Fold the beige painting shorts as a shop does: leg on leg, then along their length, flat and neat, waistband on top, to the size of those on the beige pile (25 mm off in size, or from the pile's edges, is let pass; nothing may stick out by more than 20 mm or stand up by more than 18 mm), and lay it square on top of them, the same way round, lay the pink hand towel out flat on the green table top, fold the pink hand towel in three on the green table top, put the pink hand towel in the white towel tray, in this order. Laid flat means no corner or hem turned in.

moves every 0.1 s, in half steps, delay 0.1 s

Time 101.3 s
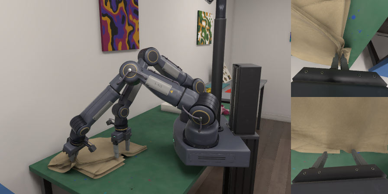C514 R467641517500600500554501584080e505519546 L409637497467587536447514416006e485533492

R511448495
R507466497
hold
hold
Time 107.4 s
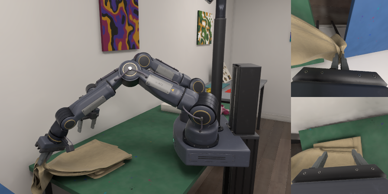C514 R413620546475596508560509579080e496526560 L389621459446584502448469420006e483533487

R501562491515508504500
R500554496512506503500
R501542497510504502500
R501528497505502502500
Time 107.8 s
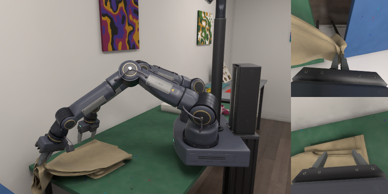C514 R413634544472594522565502576080e493536549 L389621459446584502448469420006e483533487

R502512499
hold
hold
R503506503
R503516503
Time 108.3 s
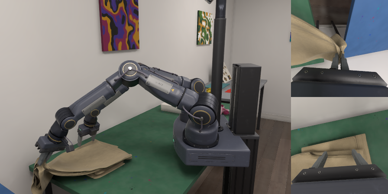C514 R412638544472593524566500576080e493540546 L389621459446584502448469420006e483533487

R502520504
R501518502
R503510501
R503502501
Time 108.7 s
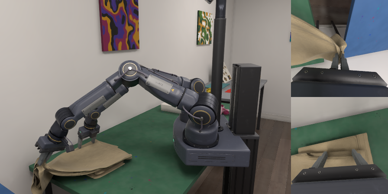C514 R412642544472593524565500576080e492542546 L389621459446584502448469420006e483533487

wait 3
R503500501
R501502502
R501502502
R501502502
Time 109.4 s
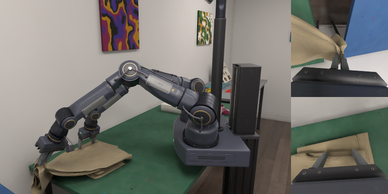C514 R412643544471593524565501576080e492543546 L389621459446584502448469420006e483533487

hold
R502502504502502499500
hold
R503502501
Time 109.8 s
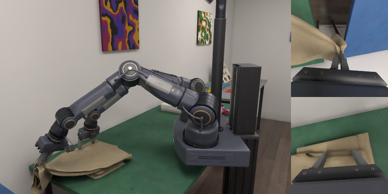C514 R412643544472593525566500575080e491544546 L389621459446584502448469420006e483533487

hold
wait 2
R500502500 L500496500
R497502499500500500500 L497496497
R495502498 L494498496
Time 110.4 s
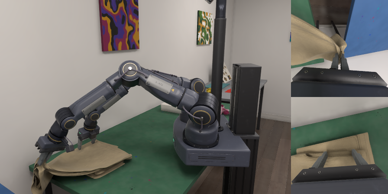C514 R412643544472593525566500575080e491544546 L389621459446584502448469420006e483533487

R492502497 L494498496
R492502497 L495498498
R492502497 L492498497
R491502495 L491498495
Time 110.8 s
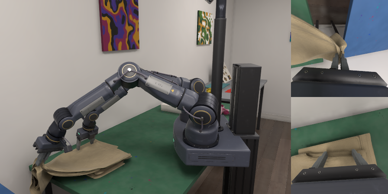C514 R410643544472593525566500575080e491546546 L387621459446584502448469420006e482535486

R489502494 L491496495
R489502494 L491496495
R489502494 L491498493
R491502493 L491498495
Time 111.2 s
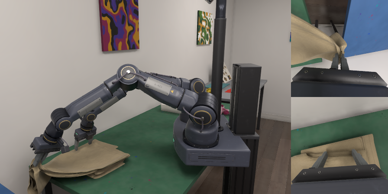C514 R408643542472593525566500575080e490549546 L385621457446584502448469420006e481537485

R491502493 L491498495
R489502494 L491496495
R489502496 L491496495
R491502495 L492496497
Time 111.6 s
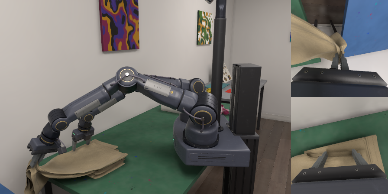C514 R405643541472593525566500575080e489553546 L382621456446584502448469420006e480539484

R491502495 L492498497
R492504497 L492498497
R494504496 L494498496
R495502498 L496496495
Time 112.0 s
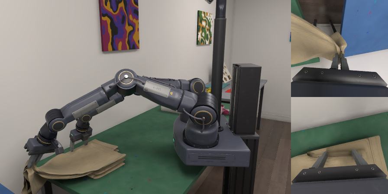C514 R403643540472593525566500575080e488557546 L380621455446584502448469420006e479542483

R497502499 L497496497
R500502500
hold
hold
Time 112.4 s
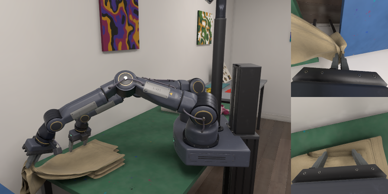C514 R401643539472593525566500575080e488560546 L379621455446584502448469420006e479543482

R503504501 L509486511502500499500
L516476522506502498500
L518470527506504498500
L520472526505504496500
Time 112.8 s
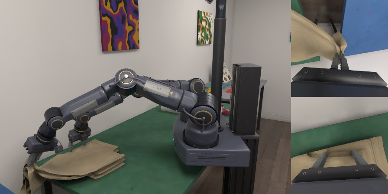C514 R401644539472593525566500575079e488560546 L380619456446584503448470420006e480540483

L518470527505502496500
L520472526505502496500
L520472526505504496500
L520472526505504496500
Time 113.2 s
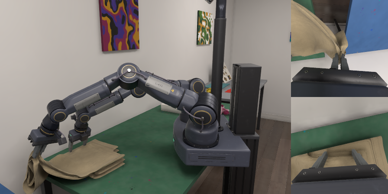C514 R401644539472593525566500575080e488560546 L384613461449586508446475420006e482534485

L521470528507506495500
L522468530507508497500
L522468532505508496500
L523466534505508496500
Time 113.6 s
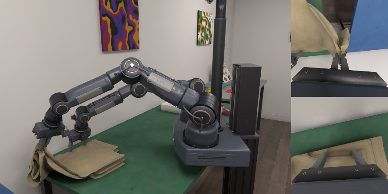C514 R401644539472593525566500575079e488560546 L388607468453587515441481421006e485529486

L522468532505508496500
L522468532505508496500
L522468532507508495500
L522468532507508495500
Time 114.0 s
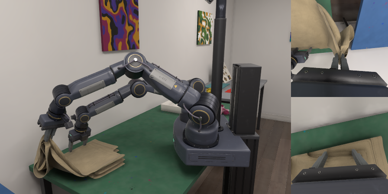C514 R401644539472593525566500575080e488560546 L392601474456587520437485424006e489524488

L524474531505510496500
L525476533505510496500
L522476532506510493500
L522478532506510493500
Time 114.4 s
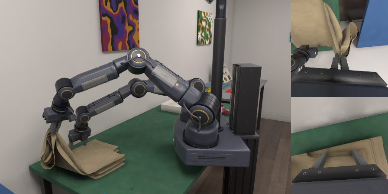C514 R401644539472593525566500575080e488560546 L397594482461588527431491428006e492519489

L522478532505510496500
L522478532505510496500
L522478532504510494500e509490496
L522480530504510494500
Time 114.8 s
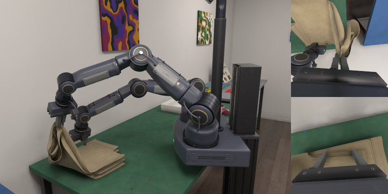C514 R401643539472593524566500575080e488560546 L402590489467588533425497433006e494517490

R506490504 L520482526503510497500
R509476505 L516488522502512499500
R511464504 L516490522500514500500
R511462504498498501500 L517490519500514500500
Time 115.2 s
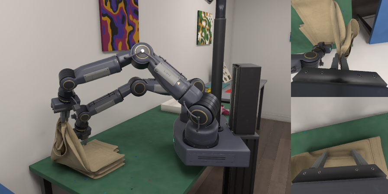C514 R402641539472593525566500575080e488557546 L405587494472588537420500439006e496515490

R514458513490496502500 L513492514500510500500
R519456524480492504500 L508496508500506500500
R523454529476492506500 L508498508
R523454529475492507500 L507498506500504500500
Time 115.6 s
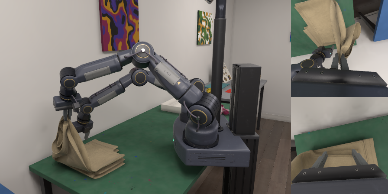C514 R404633542470594517563507577080e490543551 L407586497475588539416500446006e497514490

R523454527475490507500 L507498506
R521456528476490506500 L504498505501504502500
R523456527476490504500 L505498507
R523456527474490505500 L506498504500502500500
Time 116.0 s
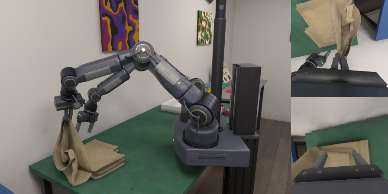C514 R408625547465594500558522578080e494527567 L408586498476588540415500447006e497514490

R521456528474490505500 L507498506500504500500
R521456528476492504500 L506498504
R522456525476492506500 L506498504500502500500
R521458524476490506500 L506498504500504500500
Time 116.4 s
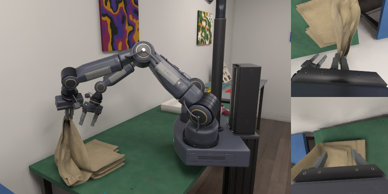C514 R413614554462590477551540576080e500521586 L409586499476588540414500449006e497513490

R513474516486494502500
hold
hold
R501500497500500500500
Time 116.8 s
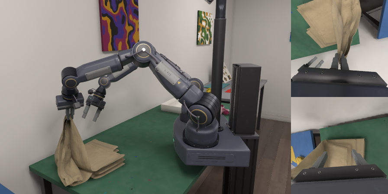C514 R415609558462586466547550573080e504520597 L409586500477588541413500451006e497513490

hold
hold
hold
hold
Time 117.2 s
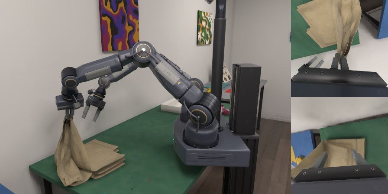C514 R415609557462586466547550573080e504520597 L409586500477588541413500451006e497513490

hold
L503498501
R502494499 L507500506500498500500
R502490499502500499500 L512502512499496503500
R501484497504500498500 L519506518497494503500
R500482496504500498500 L521510524497494503500
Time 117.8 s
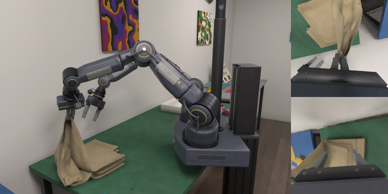C514 R415608557462586466547549573080e504519596 L410587501476588540414499449006e499512492

R498478496506500498500 L524514531498492505500
R498478496507500497500 L528516534498490505500
R497478493507500495500 L529518533496490506500
R497480493505500496500 L527520532496490506500
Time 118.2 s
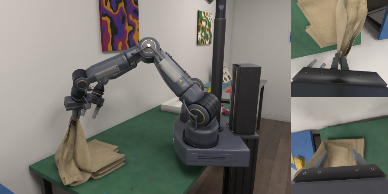C514 R415604557464588470548545575080e504517593 L415590508471588537417496444006e504509497

R497484493506500498500 L525522533495490504500
R497486493507500497500 L525524533495490504500
R497488493507500497500 L526526530496490506500
R495488493506502498500 L526528530496490506500
